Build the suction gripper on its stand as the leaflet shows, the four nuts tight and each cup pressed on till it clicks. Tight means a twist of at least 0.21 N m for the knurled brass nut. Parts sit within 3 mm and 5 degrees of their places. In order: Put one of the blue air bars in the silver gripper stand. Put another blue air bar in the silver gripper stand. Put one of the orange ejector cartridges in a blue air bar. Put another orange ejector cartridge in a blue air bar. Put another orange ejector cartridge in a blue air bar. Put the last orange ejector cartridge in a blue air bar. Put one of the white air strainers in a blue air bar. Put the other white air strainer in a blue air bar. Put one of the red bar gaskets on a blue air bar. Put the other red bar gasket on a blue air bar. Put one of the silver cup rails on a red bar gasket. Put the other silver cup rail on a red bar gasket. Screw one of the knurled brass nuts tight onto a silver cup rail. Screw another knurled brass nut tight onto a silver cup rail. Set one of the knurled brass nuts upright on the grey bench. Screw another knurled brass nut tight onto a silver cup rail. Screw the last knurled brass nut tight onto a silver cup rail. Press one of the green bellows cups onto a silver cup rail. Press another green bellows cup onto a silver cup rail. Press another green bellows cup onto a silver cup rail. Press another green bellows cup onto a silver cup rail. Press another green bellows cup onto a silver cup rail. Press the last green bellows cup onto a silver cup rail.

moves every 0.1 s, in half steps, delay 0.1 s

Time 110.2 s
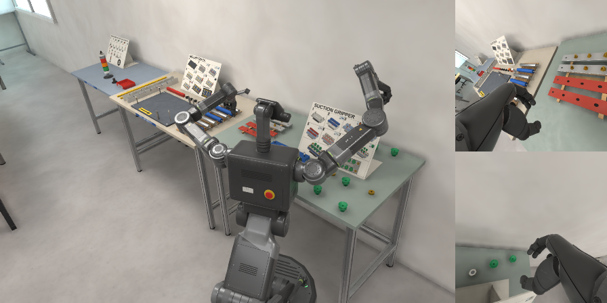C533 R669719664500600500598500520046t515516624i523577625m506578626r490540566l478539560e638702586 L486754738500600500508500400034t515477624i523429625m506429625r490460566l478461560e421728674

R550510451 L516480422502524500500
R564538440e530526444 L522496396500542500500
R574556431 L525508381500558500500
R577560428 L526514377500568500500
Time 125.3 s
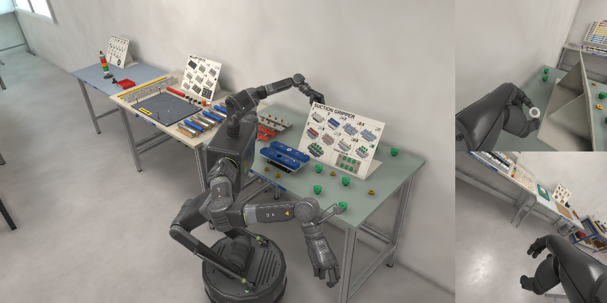C533 R554746437500600500531500405046t515516624i523577625m506578626r490540566l478539560e475721487 L608761732496574433400500506012t515472624i515436625m507455563r490457556l478458551e511738754

L419570470
L416566467
L413564463
L413560461
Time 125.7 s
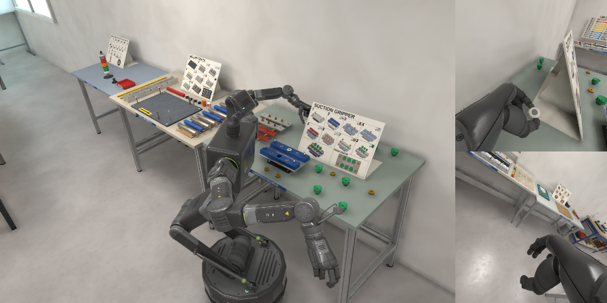C533 R554747437500600500531500405046t515516624i523577625m506578626r490540566l478539560e475721487 L591776726496574433400500506012t515472624i515436625m507455563r490457556l478458551e492739753

L419558462
L426556464
L442550471
L463544482
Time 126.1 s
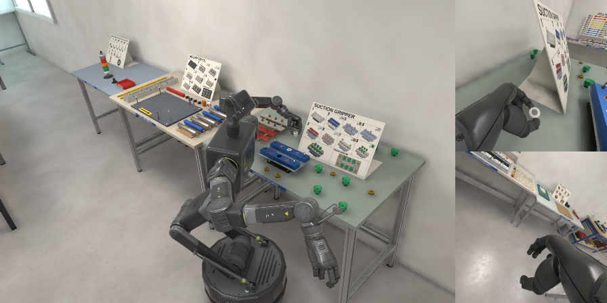C533 R554747437500600500531500405046t515516624i523577625m506578626r490540566l478539560e475721487 L573788718496574433400500506012t515472624i515436625m507455563r490457556l478458551e475741748

L484532492
L495516497
L500506500
hold
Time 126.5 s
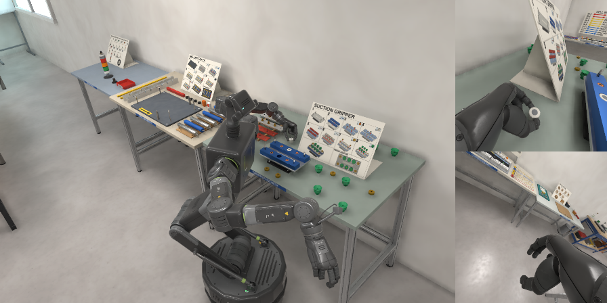C533 R554747437500600500531500405046t515516624i523577625m506578626r490540566l478539560e475721487 L568795715496574433400500506012t515472624i515436625m507455563r490457556l478458551e471743746

hold
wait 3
L504500499
L506502501
hold
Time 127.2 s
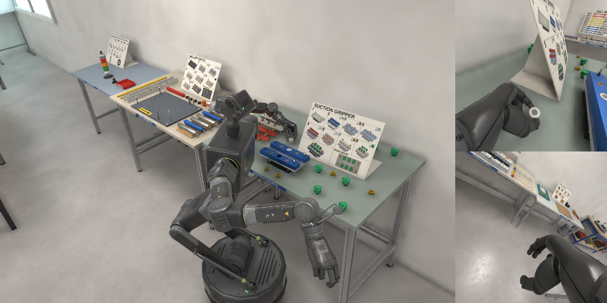C533 R554747437500600500531500405046t515516624i523577625m506578626r490540566l478539560e475721487 L568795715496574433400500506012t515472624i515436625m507455563r490457556l478458551e471743746

L502500500
hold
L502498500502500500500
L502500500
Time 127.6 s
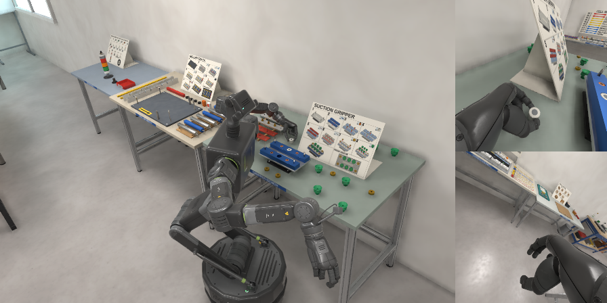C533 R554747437500600500531500405046t515516624i523577625m506578626r490540566l478539560e475721487 L568796715496574433400500506012t515472624i515436625m507455563r490457556l478458551e471743746

L500502500
L500506500
L500510500502500500500
L502512500
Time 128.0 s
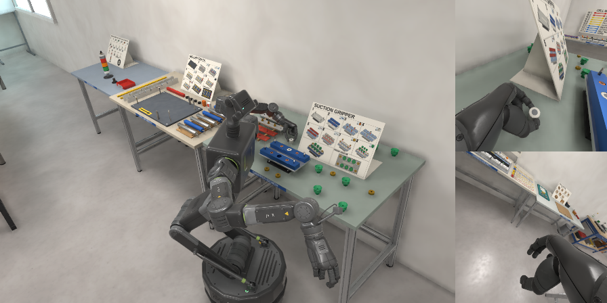C533 R554747437500600500531500405046t515516624i523577625m506578626r490540566l478539560e475721487 L568796715496574433400500506012t515472624i515436625m507455563r490457556l478458551e471743746

hold
hold
L502500500
hold
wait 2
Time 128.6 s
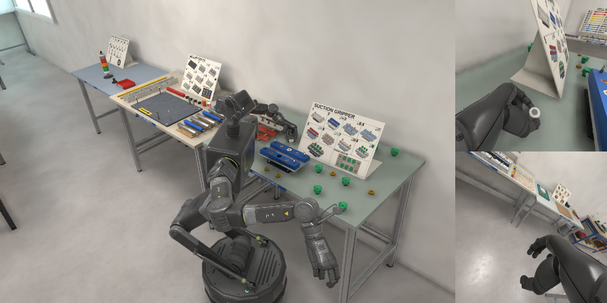C533 R554747437500600500531500405046t515516624i523577625m506578626r490540566l478539560e475721487 L568798715496575434400500506012t516472624i515436625m507455563r490457556l478458551e471744746

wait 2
Lt501494499i500505499
Lt500499500i500501500
Lt500501500i500499500
Lt500501500i501499500
Lt500502500i500498500
Lt500503500i500497500
Lt500507500i500492500m500501503r500502502l500501502
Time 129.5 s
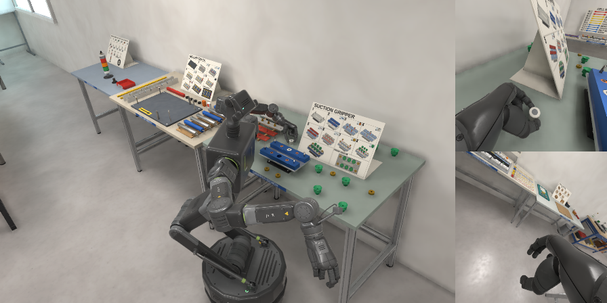C533 R554747437500600500531500405046t515516624i523577625m506578626r490540566l478539560e475721487 L568798715496575434400500506015t516474625i516434626m507455563r490457556l478458551e471744746

Li500493500m500502507r500501504l500501503
Lm500501508r500503505l501503504
Lm500501507r500501506l501501505
Lm500500505r500500504
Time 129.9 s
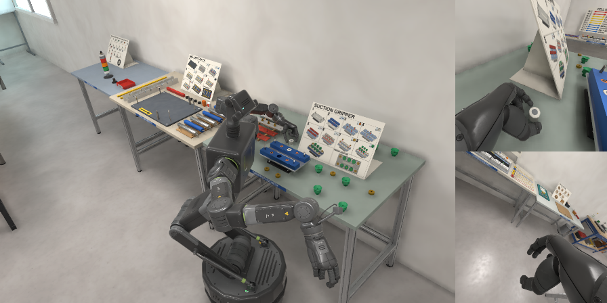C533 R554747437500600500531500405046t515516624i523577625m506578626r490540566l478539560e475721487 L568798715496575434400500506024t516480625i515427626m507457569r490459559l478460554e471744746

Lr500500504l500500503
hold
Lt499499500r500500502l500500502
Lm500500501
L502496500r500500501
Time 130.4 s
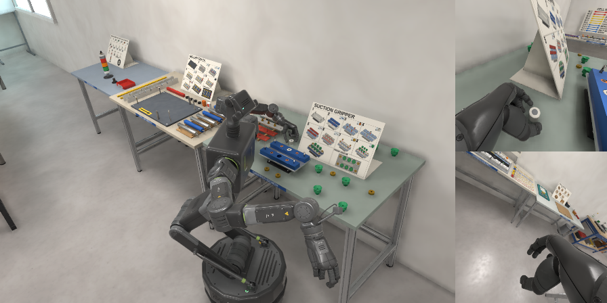C533 R554747437500600500531500405046t515516624i523577625m506578626r490540566l478539560e475721487 L568798715496575434400500506024t515480625i515426626m507457573r490460565l478461559e471744746

L502492500
L500484500
L500478500
L502474500
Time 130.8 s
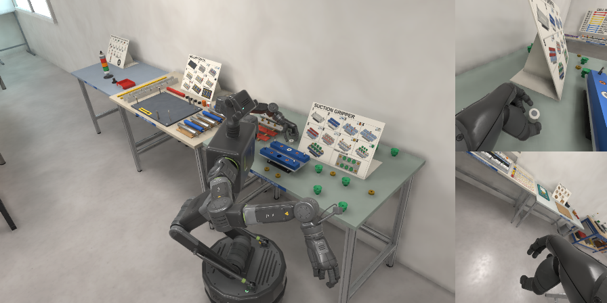C533 R554747437500600500531500405046t515516624i523577625m506578626r490540566l478539560e475721487 L568796715496575434400500506024t515480625i515426626m507457574r490460566l478461559e471743746

L500468500
L493448504
L479426507
L460404512
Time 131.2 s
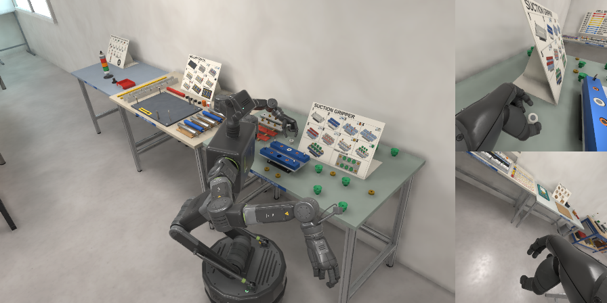C533 R554747437500600500531500405046t515516624i523577625m506578626r490540566l478539560e475721487 L567787716496575434400500506024t515480625i515426626m507457574r490460566l478461559e469740745

L448396516
L456410515e463498476
L468424514e481558488
L475436514e500582498
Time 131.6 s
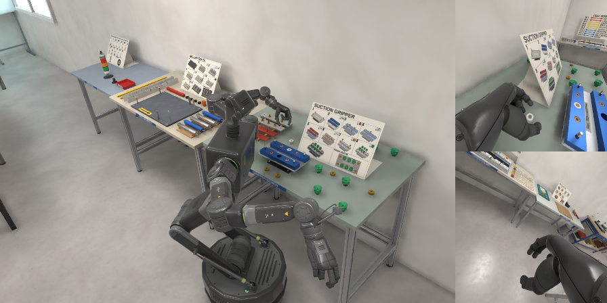C533 R554747437500600500531500405046t515516624i523577625m506578626r490540566l478539560e475721487 L557768719496575434400501506024t515480625i515426626m507457574r490460566l478461559e460736740

L482468510e506576499
L491510504e512580497
L500526498e516566498
Le510534500
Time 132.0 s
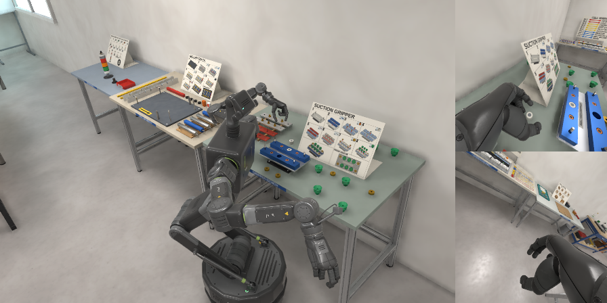C533 R554747437500600500531500405046t515516624i523577625m506578626r490540566l478539560e475721487 L554764720497575434400501506024t515480625i515426626m507457574r490460566l478461559e460752739

hold
hold
hold
B499499503
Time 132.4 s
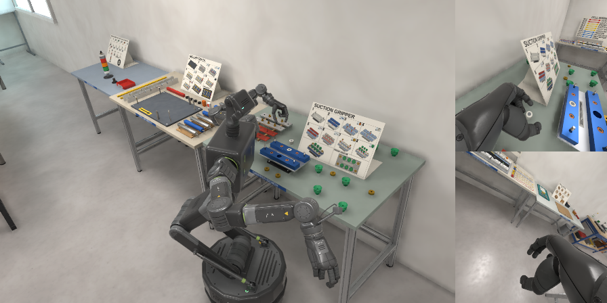C533 R554747437500600500531500405046t515516624i523577625m506578626r490540566l478539560e475720487 L554765720496575434400500506024t515480625i515426626m507457574r490460566l478461559e461757739

B498498512
B496497523
B493495534
B491493544
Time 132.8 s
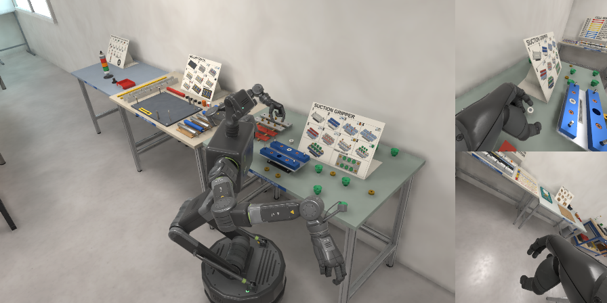C533 R561747440500600500535500406046t515516624i523577625m506578626r490540566l478539560e479720486 L548765723499575434400500502024t515480625i515426626m507457574r490460566l478461559e457757738

B489492553
B488491562
B487489568
B486488574
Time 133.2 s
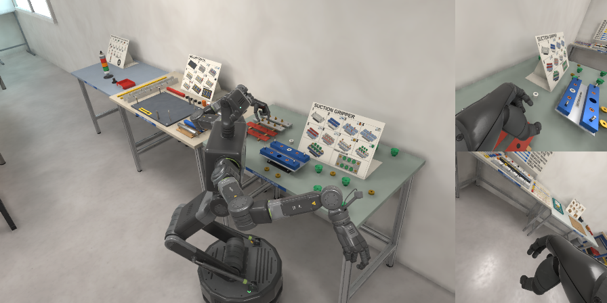C533 R584746454500600500550500413046t515516624i523577625m506578626r490540566l478539560e494720486 L525765731510575434401500486024t515480625i515426626m507457574r490460566l478461559e435756731

B485488579
B485487582
B484487583
B484487582
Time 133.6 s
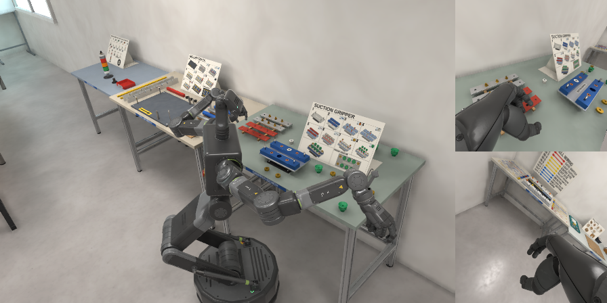C533 R612746479500600500568500427046t515516624i523577625m506578626r490540566l478539560e517720489 L492765735525575438407500464024t515480625i515426626m507457574r490460566l478461559e404757715

B485487581
B486487577
B486489572
B487490565
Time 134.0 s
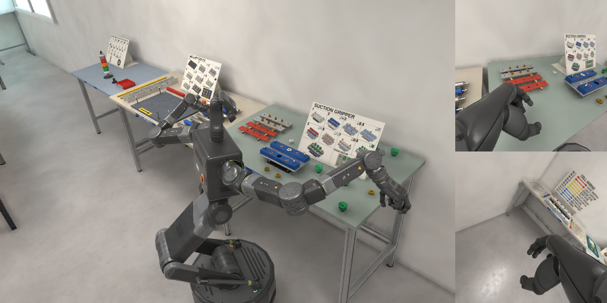C533 R634746510500600500583500445046t515516624i523577625m506578626r490540566l478539560e539720499 L458764732538575446418501443024t515480625i515426626m507457574r490460566l478461559e377757692

B489491557
B491493549
B493495538
B494496529
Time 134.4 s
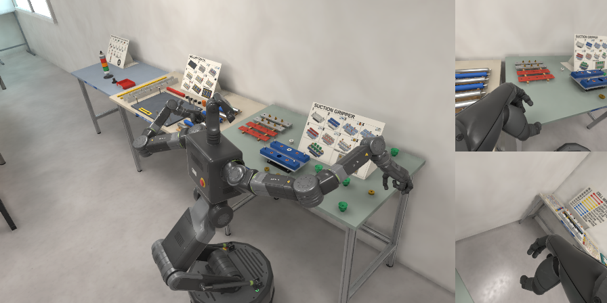C533 R645747534500600500591500458046t515516624i523577625m506578626r490540566l478539560e554720509 L436764725546575453428501431024t515480625i515426626m507457574r490460566l478461559e361757671

B496497518
hold
hold
hold
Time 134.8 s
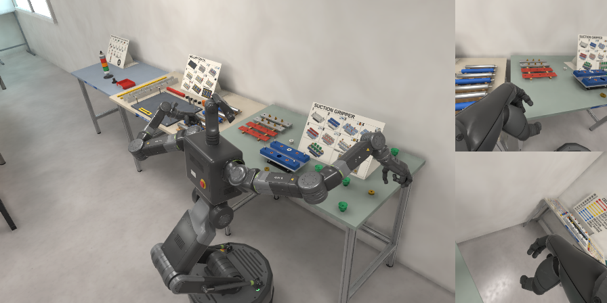C533 R647747541500600500593500463046t515516624i523577625m506578626r490540566l478539560e558720513 L430764722548575455431501427024t515480625i515426626m507457574r490460566l478461559e356757663

hold
hold
hold
Lt500502500i500498500m499500501
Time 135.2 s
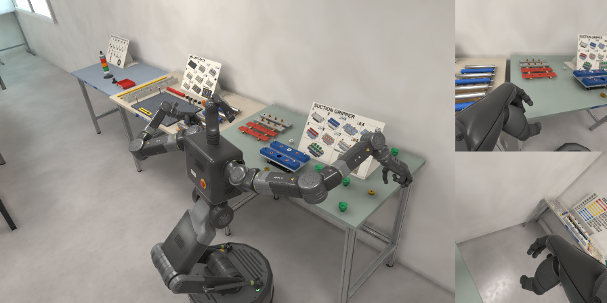C533 R647747541500600500593500462046t515516624i523577625m506578626r490540566l478539560e558720512 L430765723548575455431500428024t515480625i515426626m507457574r490460566l478461559e356757664

Lt500509501i501489501m499498513
Lt500520501i504479501m498488534
Lt500527499i505474499m498458547
Lt501524497i506479497m500445536
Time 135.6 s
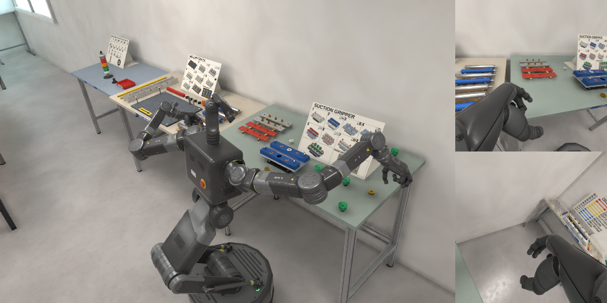C533 R647747541500600500593500462046t515516624i523577625m506578626r490540566l478539560e558720512 L430765723548575455431500428046t515493626i518410627m505452598r490460566l478461559e356757664

Li505488497m502450517
Lm502472503
Lm501488500
hold
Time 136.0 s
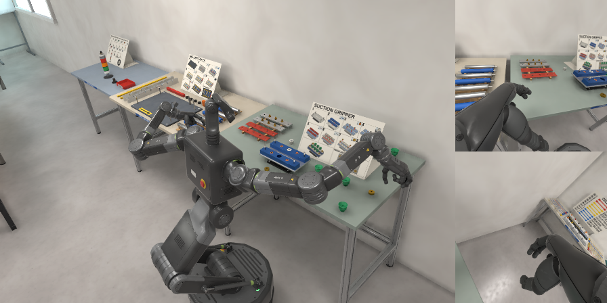C533 R647747541500600500593500462046t515516624i523577625m506578626r490540566l478539560e558720512 L430764723548575455431500428096t516512623i523394624m506396626r490460566l478461559e356757664

hold
L523488501t499490502i500509502m500504500
L547478499502502501500t499485502i500514502m500510500
L583486497505506505500t500483501i500516501m500512500
L610506496508510508500t500488500i500511500m500512500
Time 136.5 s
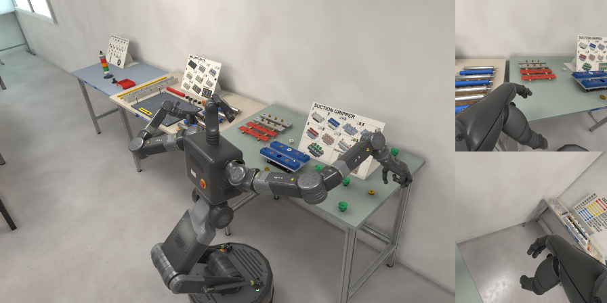C533 R647746541500600500593500462046t515516624i523577625m506578626r490540566l478539560e558720512 L434762722548575455431501428090t515504624i523402626m506398625r490460566l478461559e356755666

L628518494511514512500t500490500i500510500m500512500
L632522493513514511500t500492500i500511500m500512500e532466608
L634524493515516511500t500491500i500510500m500512500
L636524492517516512500t500495500i500504500m500506500
